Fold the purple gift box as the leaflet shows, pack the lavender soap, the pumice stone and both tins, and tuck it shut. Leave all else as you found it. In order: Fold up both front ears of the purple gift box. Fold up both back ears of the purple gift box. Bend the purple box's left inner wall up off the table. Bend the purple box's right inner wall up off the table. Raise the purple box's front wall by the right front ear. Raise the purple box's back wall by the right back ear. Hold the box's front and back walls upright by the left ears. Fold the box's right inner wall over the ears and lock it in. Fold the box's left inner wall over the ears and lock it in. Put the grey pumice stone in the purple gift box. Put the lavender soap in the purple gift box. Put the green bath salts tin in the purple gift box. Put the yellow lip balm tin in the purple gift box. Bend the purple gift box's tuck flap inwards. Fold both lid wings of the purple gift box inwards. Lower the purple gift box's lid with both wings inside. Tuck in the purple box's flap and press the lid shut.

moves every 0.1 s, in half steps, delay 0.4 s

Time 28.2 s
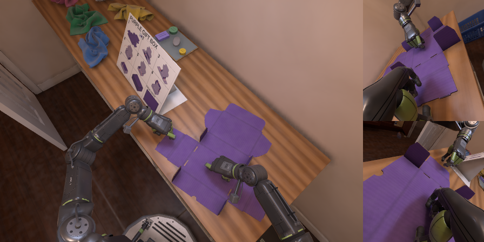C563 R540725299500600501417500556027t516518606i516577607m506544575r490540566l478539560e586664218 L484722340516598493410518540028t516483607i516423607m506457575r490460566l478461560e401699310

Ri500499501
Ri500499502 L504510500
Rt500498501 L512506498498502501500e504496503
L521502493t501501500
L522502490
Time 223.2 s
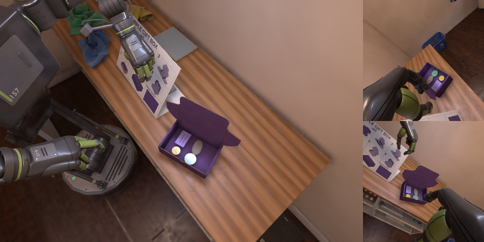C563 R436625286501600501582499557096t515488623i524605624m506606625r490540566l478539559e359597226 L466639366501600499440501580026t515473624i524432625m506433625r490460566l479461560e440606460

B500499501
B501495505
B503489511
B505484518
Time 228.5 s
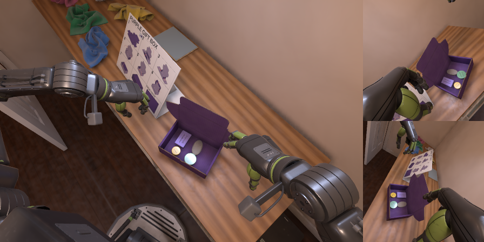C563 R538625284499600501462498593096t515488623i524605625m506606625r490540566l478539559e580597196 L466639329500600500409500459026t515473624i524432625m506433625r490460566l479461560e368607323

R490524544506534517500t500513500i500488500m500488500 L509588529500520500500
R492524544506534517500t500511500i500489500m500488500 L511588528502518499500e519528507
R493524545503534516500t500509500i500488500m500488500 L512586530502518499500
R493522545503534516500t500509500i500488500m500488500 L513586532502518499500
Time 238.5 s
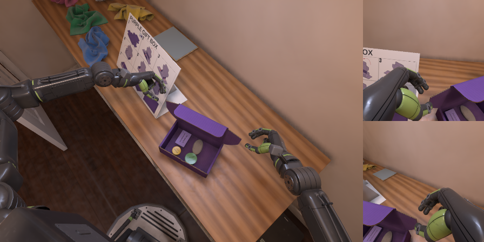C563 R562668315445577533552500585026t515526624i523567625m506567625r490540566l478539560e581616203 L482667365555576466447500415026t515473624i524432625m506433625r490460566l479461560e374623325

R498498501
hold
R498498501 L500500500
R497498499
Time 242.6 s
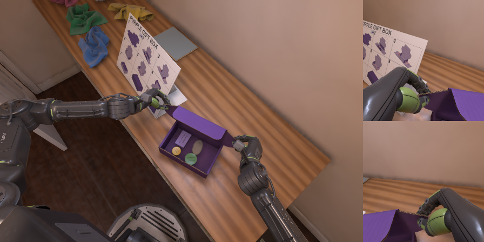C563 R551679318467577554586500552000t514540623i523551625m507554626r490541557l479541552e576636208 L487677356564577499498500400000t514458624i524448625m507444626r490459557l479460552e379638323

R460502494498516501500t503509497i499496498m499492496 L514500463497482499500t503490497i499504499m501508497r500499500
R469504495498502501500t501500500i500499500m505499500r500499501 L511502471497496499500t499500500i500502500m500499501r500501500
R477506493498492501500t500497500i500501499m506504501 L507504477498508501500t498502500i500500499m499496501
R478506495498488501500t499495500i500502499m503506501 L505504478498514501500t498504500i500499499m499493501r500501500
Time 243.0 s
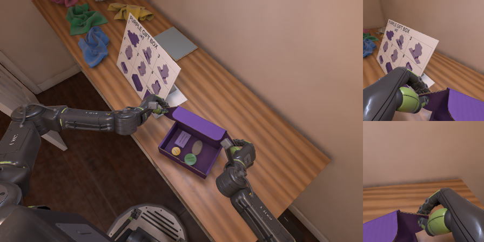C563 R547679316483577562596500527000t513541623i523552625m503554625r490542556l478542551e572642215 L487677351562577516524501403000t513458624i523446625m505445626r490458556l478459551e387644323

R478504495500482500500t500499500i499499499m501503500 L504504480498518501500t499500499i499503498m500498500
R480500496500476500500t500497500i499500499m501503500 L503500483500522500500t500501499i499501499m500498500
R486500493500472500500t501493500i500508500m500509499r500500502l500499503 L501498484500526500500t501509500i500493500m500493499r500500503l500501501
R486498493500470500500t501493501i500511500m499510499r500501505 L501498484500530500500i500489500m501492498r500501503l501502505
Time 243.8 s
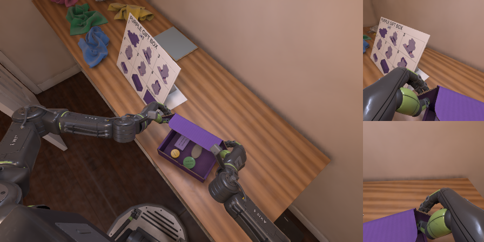C563 R539679313471577557589500546017t514532624i523563625m509565625r490541559l478541553e574640211 L489678343564577503505500400017t513467624i524436625m505435626r490459558l478460553e383643322

R497502495501462502500t500489500i501509500m499510500r500500506 L495496498500536500500t500511500i499489500m501490500r500500502
R513500485501462502500t500491500i501510500m499511500r499500506 L477496507498536501500i500493501m500490500l500500502
R528496480500462500500l500500501 L465494514500538500500i501498501m500493500r500500502
R534494478499462498500i500502500m500502500 L465492519502538499500i501503501m499501501l500500502
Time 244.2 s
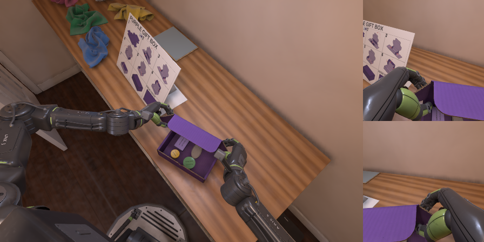C563 R537679313459577548576500565029t515526624i523570625m507570625r490540564l479540557e576636207 L490678341563577488481500402033t515474624i523426624m507427624r490460564l478461556e379639322

R531490486501464493500t500492500i500506500m500505500 L473490522505536502500t500508500i501497500m499497501l501500501
R528488498502468486500r501500499 L484488523512532507500i500495500
R523488507501470479500i500504500r501500498 L495488522518530511500i500494500
R518488514499472474500e502466528 L503490521522528514500i500499500
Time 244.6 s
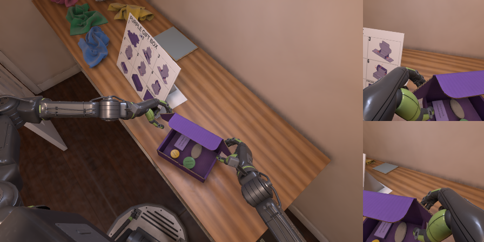C563 R540680309447577534555501584048t515517624i524580625m506580625r490540570l478539559e579628202 L485678342557577471455500411051t515484624i523418625m507418624r490460566l478461559e372630322

R514490516500474471500r500500498e499474536 L505490520524526513500
R514490516500474471500r500500498e498484529 L505490520526526512500e526486514
R514490516500474471500e497492526 L505490520526526512500e526484514
R514488516502474471500e497494526 L508488521526526512500
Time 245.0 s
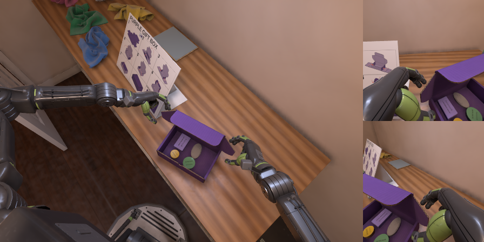C563 R546678309449583523534495594060t515510624i524585625m506584625r490540569l478539559e580618203 L482676347544583467435504424061t514491624i524414625m506415625r490460566l479461559e371622324

R514490516501474473500e496492529 L508492521525526515500
R514490516501474473500 L508490521525526515500
R514490516502474471500 L508490521526526512500
R514492516502476471500 L507492519524524513500
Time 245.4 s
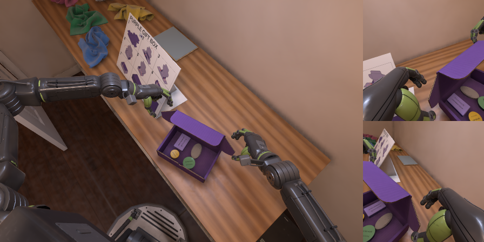C563 R551676313467593513510489599060t515509624i524585625m506585625r490540567l478539559e580613210 L483675353529593478419511442061t515491624i524415625m506415625r490460566l479461559e378618327

R508490521501476473500 L512490516524524513500
R497492528501476473500 L526490512523524511500
R483494534501482479500 L540496501518518509500
R464498541499492489500 L552500489509510505500
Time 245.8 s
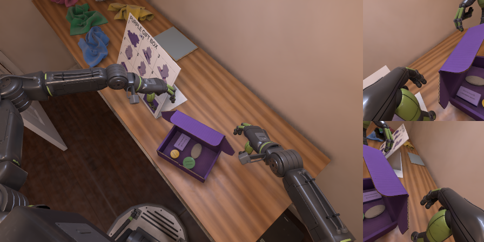C563 R554675316482598510491489599061t515509624i524585625m506585625r490540567l478539559e579612214 L484674358517598489410511458061t515491624i524415625m506415625r490460566l479461559e382616329

R464498532501498497500 L546500485
R480498514 L522498490502500499500
R494498501 L505496496
hold
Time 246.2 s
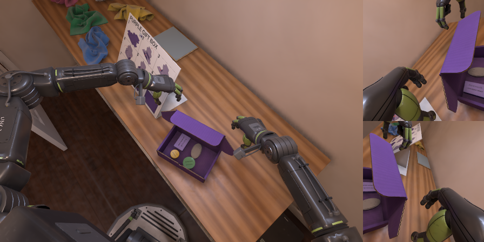C563 R553674323497600508475491596061t515509624i524585625m506585625r490540567l478539559e577611222 L491673360509600501404509474061t515491624i524415625m506415625r490460566l479461559e390615331

hold
R499498498
hold
R500498496 L496498497
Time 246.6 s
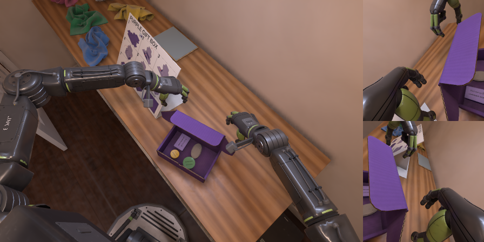C563 R550675326498600509474491596061t515509624i524585625m506585625r490540567l478539559e576611227 L495673359509600502404509475061t515491624i524415625m506415625r490460566l479461559e395615332

hold
hold
hold
hold
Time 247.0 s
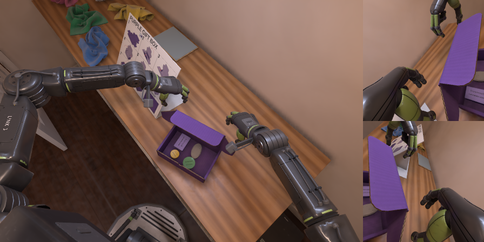C563 R550675327498600509474491596061t515509624i524585625m506585625r490540567l478539559e576611227 L495673359509600502404509475061t515491624i524415625m506415625r490460566l479461559e395615332

R506478493t500512500i500487500m500488500 L492478502500498500500t500488500i500512500m500512500
R512462488501504502500e505480487 L485462505499496498500e494494501
R512462479503514507500t500512500i499488500m500488500 L478462501495486494500t500488500i500512500m500512500e476488496
R508478474505524515500t500509500m500495500 L475478494490476487500t500491500e466488494
R504490476507530519500t500502500i500496500m500495500 L478488490488472484500t500497500i500505500m500505500e468496493
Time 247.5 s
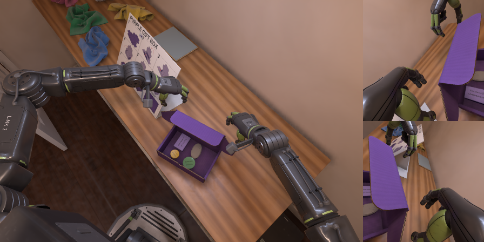C563 R550675326498600509474491596061t515509624i524585625m506585625r490540567l478539559e576611227 L495673359509600502404509474061t515491624i524415625m506415625r490460566l479461559e395615332

R502502475505530520500t500503500i500496500m500496500 L482500489486470484500t500497500i500504500m500504500
R501498478507530519500t500501500i500499500m500499500 L484498490486470484500i500501500m500502500
R501504478507530519500t501508499i500497500m500497499r500500498l501500499 L483504488486470484500t501491498i499504499m500505498r500499498l500500499
R499502478507530519500t500503500i500499500r500500499l501500500 L483504488486470484500t501496499i500502499m500502499r500500499l500501500
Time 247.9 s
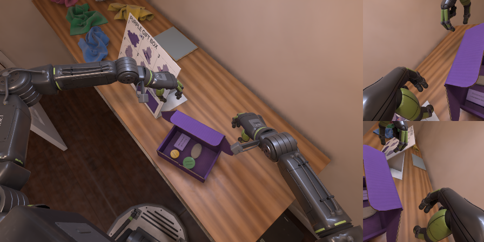C563 R552668323493599512485487598034t515522624i523571625m506571625r490540567l478539559e578607221 L491666360514599500407513464035t515478625i524428625m506428626r490460566l479461559e389612331

R500502476507532519500t501510498i499494499m500494499r500500498l500500499 L482502486487470486500t501491498i499505499m500505499r500499498l500500498
R499502474507532519500t500498500i500501500m500501500r500500501l500500501 L481502487487468486500t500503501i500499501m500498501r500500501l500500501
R500502476507530519500i500501500m500502501 L482504489486468484500m500498501
R499502478508530521500t499495501 L483504488486470484500
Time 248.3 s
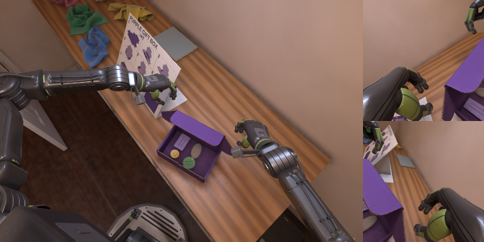C563 R552669318481596520512482598025t515527624i524567625m506568625r490540566l479539559e580610212 L488667357528596493422518441024t515472624i523433625m506434625r490460566l479461559e380616328

R499504478508532521500 L483504488486470484500
R498504477507530519500 L483502488486470484500
R500502476507530519500 L482502486486470484500
R500502476507532519500 L482502486488470484500
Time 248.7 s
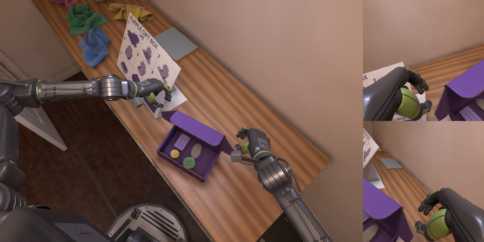C563 R552669313473592530537481591024t515528624i523567625m506567625r490540566l479539559e581616204 L484667355540591492440519423024t515472624i523433626m506433625r490460566l479461560e374620325

R498504477507532519500 L482504486489470485500
R496504478507530519500 L482504486487468486500e489514492
R498504477507530519500t500501500 L485502487486468484500t500499500i500501500e492514493
R497506479508530518500t501507499i500499500m500497499r500500499l500500499 L487506486486470484500t500493499i500504499m500503499r500500499l500500499e497518493
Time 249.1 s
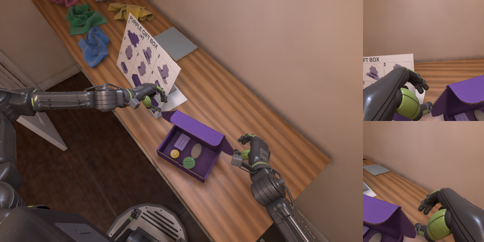C563 R551670310469586540557483580026t515526624i523567625m506567625r490540566l479539560e580621199 L482668352550586492458517411026t515473624i523433626m506433625r490460566l479461560e371624323

R493510486508528518500t500502500i500498500m500497500l501500500 L492512488489472485500t500499500i500501500m500501500r499500500l501500500e502522495
R488522503504518514500t500507499i500497500m500497499l500500499 L509524491491482491500t500493498i500504499m500504499r500500499l500500499
R485532520501508506500t499499500i500499500m500499500l500500501e496522533 L524532495496492495500t500502500i500499500m500499500r500500501l500500501
R484538527t500506499i500498500m500498500l500500499 L530536499t500495499i500502499m500502499r500500499l500500499
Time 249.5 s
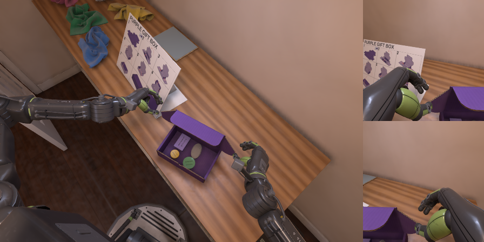C563 R551671305468580551576489564025t515526624i523567625m506567625r490540566l479539560e579625195 L479669350561579498482511402026t515473624i523433626m506433625r490460566l479461560e368628321

R486532526t500497501i500500501m500500501l500500501 L530532499t501492498i500504499m500503499r500500497l501500497
R491518513 L519518498t501489497i499506499m500505499l501500497
Ri500501500m500501500r500500501 Lt499505501i500498501m500499501r500500501l500500501
R498498496 Lr500500502l500500502
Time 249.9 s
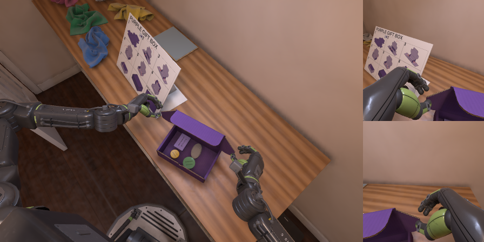C563 R549676307469574559585495552018t515532624i523565625m506564625r490540566l479539559e578631200 L481675349567574502497506400018t515469623i523436625m506435625r490460566l479461560e373635321

Rt500505500i500494500m500495500 Lt499504503i501501501m500502501r500500503
R497498499t500506500i500495500m500495500 Lt500499501r500500501l500500501
Rt500506500i500494500 Lt500496500i500505500
Rt500505500i500494500m500495500 Lt500495500i500505500m500505500
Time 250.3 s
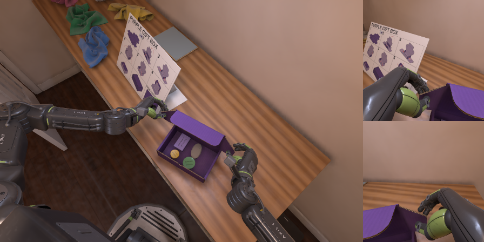C563 R547680310469575559585495552019t515530624i523565626m506564625r490540566l479539560e577633202 L485678349567574502497506400007t516461622i523440624m506438624r490460564l479461557e375637321

Rt500505500i500494500m500495500 Li500505500
Rt500505500i500494500m500495500 Lt500496500i500505500m500504500
Rt500505500i500494500m500495500 Lt500496500i500506500m500499500
Rt500503499i500498499m500499499 Lt500496500i500505500m500499500
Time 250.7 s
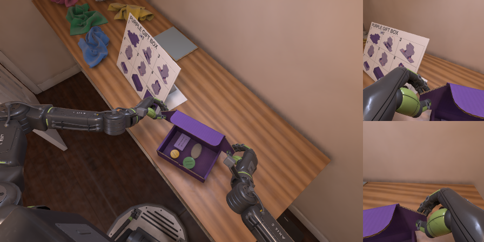C563 R547680310469575559585495552009t515535625i523559626m506559625r490540566l479539560e577634202 L485678349567574502497506400010t515465624i524441625m506440625r490460566l478461559e375637321

Rt501509497i499495498m500496498r500500498l500500499 Lt500496500i500501499
Rt502517493i498492496m500493496r500500497l501500497 Lt501493498i498505498m500504499r500500499
Rt503522490i497489495m499490495 Lt502486494i497509496m499508497r500500497l501500497
Rr500500497 Lt502480491i497513495m499511495
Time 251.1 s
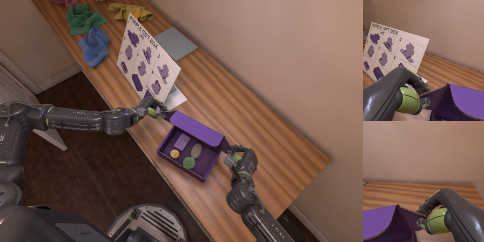C563 R547680310469575559585495552000t515539625i524554626m506555626r490540566l479539560e577633202 L485678349567574502497506400002t515461624i524446626m506443625r490460566l478461559e375637321

Rt502521491i497488495m499490495r500500497l501500497 Lm499509496r500500497
Li497513495m500509496r500500497l501499497
Rr500500497
Rr499500497l500500498 Lr500500497
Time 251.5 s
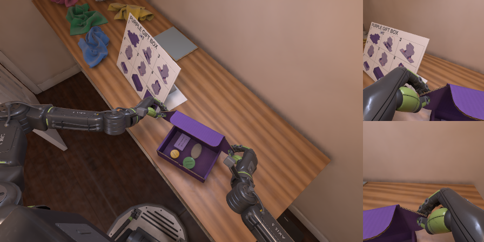C563 R547680310469575559585495552000t515541624i524553625m506554625r490540564l479539557e577634202 L485678349567574502497506400000t515459624i524446626m506445625r490460564l479461558e375637321

R498498496502504499500 L498498496500498500500r500500497l500500498
R493498494502516499500t503521491r500501497l500500498 L500500491500486500500
R485500492501530502500 L501500484499474498500t503480491i497512495r500499497l500500498
R481500491501536502500 L502500481499468498500
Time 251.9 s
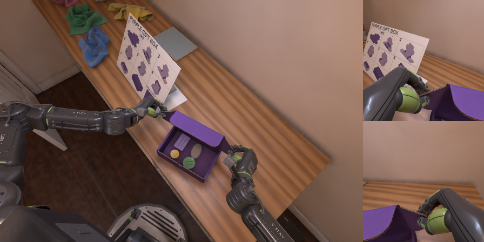C563 R547680310469575559585495552000t515541624i524553625m506554625r491540561l480539555e577634202 L485678349567574502497506400000t515459624i524447626m507446625r490460561l479460555e375637321

R477500493501538502500r499501499l500501499e481532549 L504502480499466498500e544530504
R475502494502538504500 L507502477499466498500r499499499l500499499e553530504
R471502496502536504500 L510500473499464498500
R467502500501534502500r500502499l500501499 L514500469499466498500
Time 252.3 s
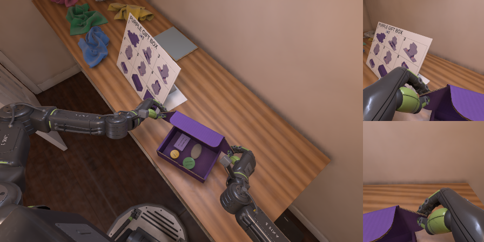C563 R546680309478574563592495539000t515541624i524552625m506554625r491541557l479539553e575639206 L485678347566574510510505401000t515459624i524447626m507445625r490460558l479460553e380642321

R462502504501530502500 L521502468499470498500r500498499l500499499
R461502507501522502500 L524500471499478498500
R465502510t502516494i497490496m499494497l500501500 L525500473499490498500t501485495i497511496m499505498r500499500
R474502506500498500500t500506498i499496498m500499499l500500501 L518502478500504500500t500495498i499505498m500501499r500501500
